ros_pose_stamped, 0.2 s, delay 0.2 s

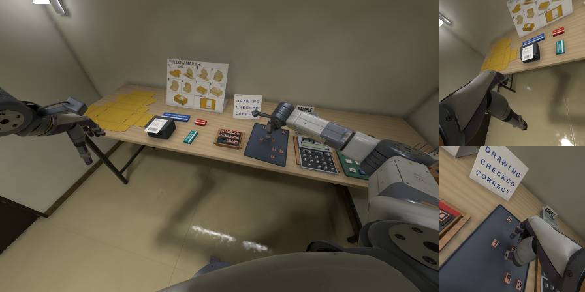R 618 -422 55, 0 0 -100, 85 -53 0, 18, tips 15 24 124, 15 71 125, 7 44 74, -10 40 66, -21 39 60. L 517 259 257, 0 0 -100, -100 0 0, 96, tips 15 12 123, 21 -106 124, 4 -106 125, -13 -107 122, -28 -104 102. Base. Camera 127 -22 574, 66 -18 -73, -26 -96 0
right_pose: {position: {x: 0.6176, y: -0.4221, z: 0.0548}, orientation: {x: 0.874, y: 0.487, z: -0.001, w: 0.000}}
right_gripper: {position: 0.0185}
right_thumb: {thumb_x: 0.0149, thumb_y: 0.0237, thumb_z: 0.1242}
right_index: {index_x: 0.0152, index_y: 0.0707, index_z: 0.1252}
right_middle: {middle_x: 0.0066, middle_y: 0.0436, middle_z: 0.0744}
right_ring: {ring_x: -0.0099, ring_y: 0.0398, ring_z: 0.0661}
right_little: {little_x: -0.0212, little_y: 0.0387, little_z: 0.0598}
left_pose: {position: {x: 0.5174, y: 0.2594, z: 0.2571}, orientation: {x: -0.707, y: 0.707, z: 0.000, w: 0.000}}
left_gripper: {position: 0.0960}
left_thumb: {thumb_x: 0.0150, thumb_y: 0.0120, thumb_z: 0.1231}
left_index: {index_x: 0.0211, index_y: -0.1056, index_z: 0.1242}
left_middle: {middle_x: 0.0040, middle_y: -0.1062, middle_z: 0.1253}
left_ring: {ring_x: -0.0126, ring_y: -0.1069, ring_z: 0.1215}
left_little: {little_x: -0.0282, little_y: -0.1044, little_z: 0.1022}
base: {forward: 0.0000, left: 0.0000, turn_left: 0.000}

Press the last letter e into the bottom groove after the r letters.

right_pose: {position: {x: 0.6092, y: -0.4599, z: 0.0398}, orientation: {x: 0.870, y: 0.492, z: -0.002, w: 0.000}}
right_gripper: {position: 0.0196}
right_thumb: {thumb_x: 0.0150, thumb_y: 0.0229, thumb_z: 0.1242}
right_index: {index_x: 0.0152, index_y: 0.0711, index_z: 0.1251}
right_middle: {middle_x: 0.0066, middle_y: 0.0436, middle_z: 0.0745}
right_ring: {ring_x: -0.0099, ring_y: 0.0398, ring_z: 0.0662}
right_little: {little_x: -0.0207, little_y: 0.0388, little_z: 0.0599}
left_pose: {position: {x: 0.5176, y: 0.2599, z: 0.2568}, orientation: {x: -0.707, y: 0.707, z: 0.000, w: 0.000}}
